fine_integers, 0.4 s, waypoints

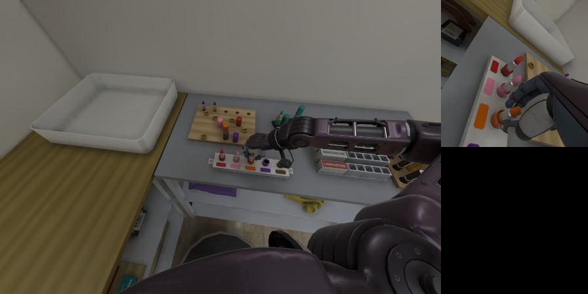R 379 -202 58, 2 0 -100, 67 74 2, 17, tips 12 24 104, 20 53 105, 5 54 106, -9 36 47, -18 35 43. Head -14 54. Camera 121 -21 529, 56 -14 -81, -25 -97 0
37925,-20233,5766,11222,29100,161,1653,1189,2420,10437,2017,5278,10513,516,5388,10577,-869,3614,4692,-1838,3466,4293,-2500,9498

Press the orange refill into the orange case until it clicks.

37885,-20236,6355,11283,29260,6,1730,1202,2457,10436,2009,5368,10521,515,5481,10578,-856,3415,5450,-1838,3366,4693,-2495,9498
